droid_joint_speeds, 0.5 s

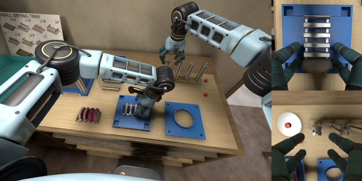R joints 94 12 -96 51 -89 82 -52, 634 -100 1052, 14 0 -99, 1 -100 0, 43, tips 19 -30 131, 19 30 131, -19 30 131, -19 -30 131. L joints 88 6 -107 89 -94 93 85, 405 26 945, -1 34 -94, 100 1 0, 61, tips 19 39 131, 19 -39 131, -19 -40 131, -19 39 131. Torso joints 772. Base. Head 7 54. Camera 128 9 1463, 58 7 -81, 13 -99 0

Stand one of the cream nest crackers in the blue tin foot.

[0.00, -0.01, 0.00, -0.01, 0.00, 0.00, -0.01, 0.61, 0.000, 0.000, 0.000, 0.000, 0.000, 0.000, 0.000, 0.000, 0.000, 0.000, 0.000, 0.000, 0.00, 0.00, 0.00, -0.01, 0.00, 0.00, 0.00, 0.32, 0.000, 0.018, -0.001, 0.000, -0.018, 0.000, 0.000, -0.018, 0.002, 0.000, 0.020, 0.003, 0.000, 0.000, 0.000, 0.000, 0.00, 0.00]
